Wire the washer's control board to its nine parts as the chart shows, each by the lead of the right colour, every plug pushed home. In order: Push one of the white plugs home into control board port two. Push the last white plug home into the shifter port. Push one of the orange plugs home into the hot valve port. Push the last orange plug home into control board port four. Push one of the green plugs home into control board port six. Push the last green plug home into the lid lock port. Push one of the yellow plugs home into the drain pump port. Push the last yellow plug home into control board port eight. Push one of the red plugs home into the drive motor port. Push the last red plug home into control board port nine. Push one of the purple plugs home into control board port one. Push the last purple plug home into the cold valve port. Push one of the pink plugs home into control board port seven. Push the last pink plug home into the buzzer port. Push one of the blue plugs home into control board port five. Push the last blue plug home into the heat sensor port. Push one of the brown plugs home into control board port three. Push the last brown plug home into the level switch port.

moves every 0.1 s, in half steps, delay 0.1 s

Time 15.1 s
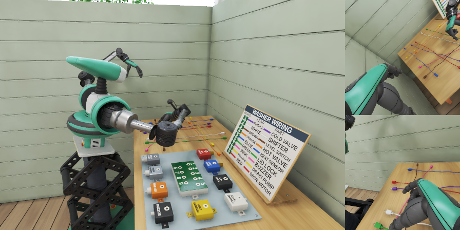C518 R477620561430571488483500599050t515501625i515588625m507544574r490540566l479539560e494593463 L420552663500600500400500499096t515512623i521394624m504394625r487393622l472396602e333551639

R490536498500500498500t500506500i500488500
R490536498t500508500i500489500
R488536498t500509500i500489500
R488536498t500509500i500495500e497506495
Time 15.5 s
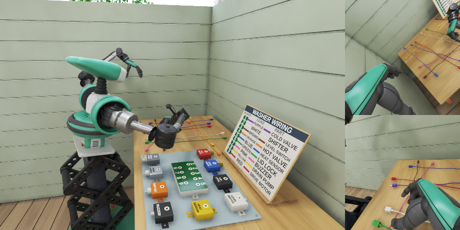C518 R475628561431571488483500599036t515509625i515575626m507544574r490540566l479539560e493595462 L420552663500600500400500499096t515512623i521394624m504394625r487393622l472396602e333551639

R490534498t500509500i500495500e498504498
R492530498t500509500i500497500
R494524499t500510500
R496514499t501508498i501490497m500500499r500500499l500500499
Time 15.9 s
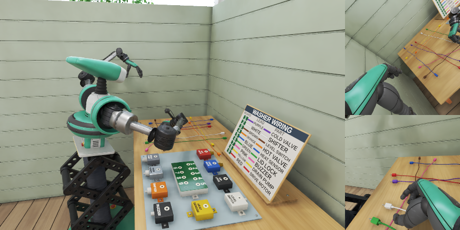C518 R474634561431571488483500599022t515519625i515569626m507544574r490540566l479539560e492597462 L420552663500600500400500499096t515512623i521394624m504394625r487393622l472396602e333551639

R498506500t500502500i500499500m499500500r500499500
Rt500502500
Ri499505501m500500501r500500501
hold
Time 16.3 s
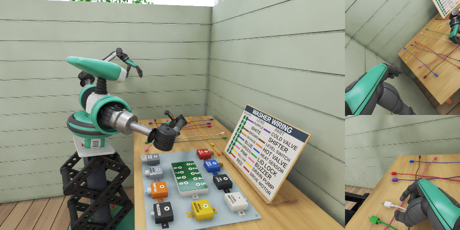C518 R473636561431571488483500599016t515524625i516567625m506544574r490540566l478539559e492597462 L420552663500600500400500499096t515512623i521394624m504394625r487393622l472396602e333551639

hold
R492502500
R482506500500498500500
R467512499500496500500
